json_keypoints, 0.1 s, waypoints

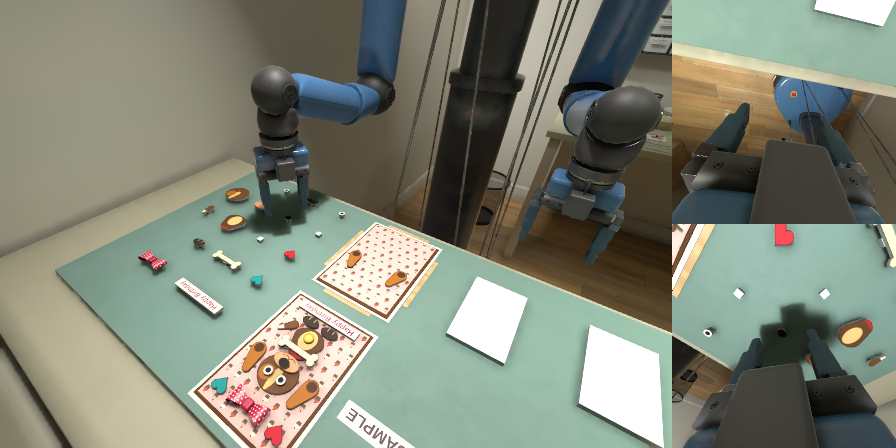R 406 -272 51, 0 0 -100, 74 -68 0, 63. L 283 217 54, 0 0 -100, -15 -99 0, 94. Base. Camera 866 81 423, -72 -37 -59, -47 89 1
{"right": {"points": [406.0, -273.0, 170.7, 375.3, -244.3, 50.9, 436.5, -300.7, 50.6]}, "left": {"points": [282.5, 216.7, 174.0, 274.2, 160.4, 54.0, 291.4, 272.9, 53.9]}, "base": [0.0, 0.0, 0.000]}

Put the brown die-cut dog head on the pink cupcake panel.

{"right": {"points": [397.7, -330.2, 170.5, 361.5, -309.8, 50.4, 433.4, -351.7, 50.5]}, "left": {"points": [282.9, 216.9, 174.1, 274.3, 160.0, 54.4, 291.5, 272.5, 53.8]}}
